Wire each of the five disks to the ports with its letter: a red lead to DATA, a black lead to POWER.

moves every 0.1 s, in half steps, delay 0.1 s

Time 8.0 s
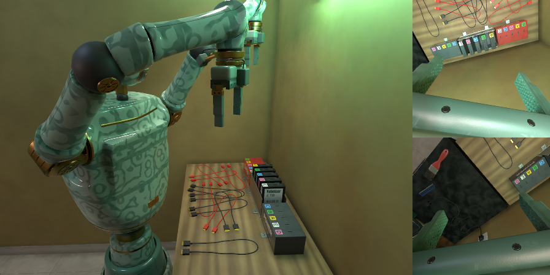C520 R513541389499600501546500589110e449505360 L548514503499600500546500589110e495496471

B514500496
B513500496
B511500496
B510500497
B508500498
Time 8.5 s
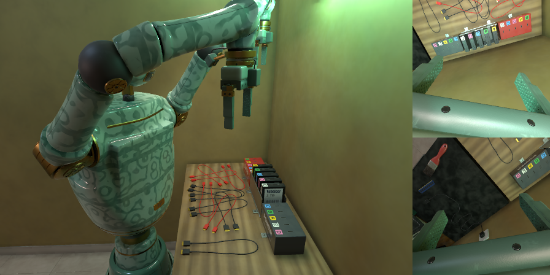C520 R519541384499600501547500588110e454505356 L555514498499600500547500588110e502496466

B506500499
B505500499
hold
hold
hold
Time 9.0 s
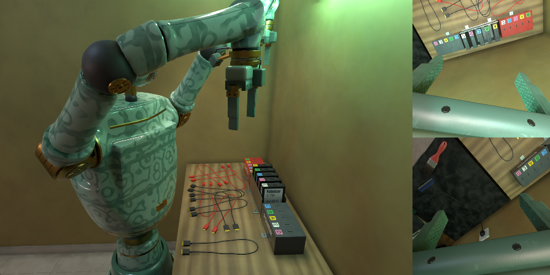C520 R521541383499600501548500588110e456505355 L557514496499600500548500588110e504496464

hold
E509505
E531520
E560538
E579551
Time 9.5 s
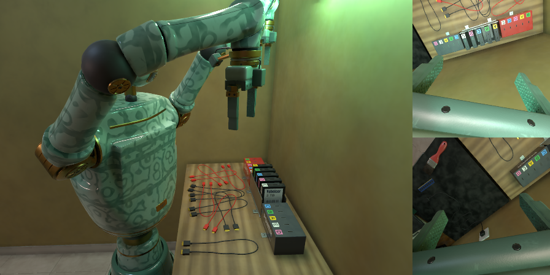C520 R521541383499600501548500588110e456505355 L557514496499600500548500588110e504496464

E576549
E553534
hold
hold
hold
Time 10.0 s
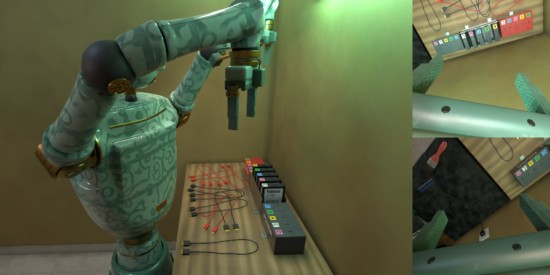C520 R520541383500600501548500588110e456505355 L557514496499600500548500588110e504496464

hold
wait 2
R497494503504508501500
R493490508506518502500
R490484512509526505500
R489482513511532506500
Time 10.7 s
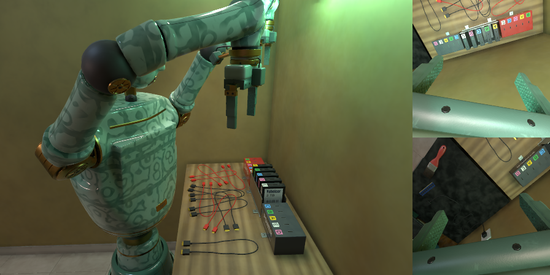C520 R520540384499600503553498585110e456505355 L557514496499600500548500588110e504496464

R489480515513536506500
R487480515513536506500
R486478517515536507500
R488478517515536507500
R491478516513536506500
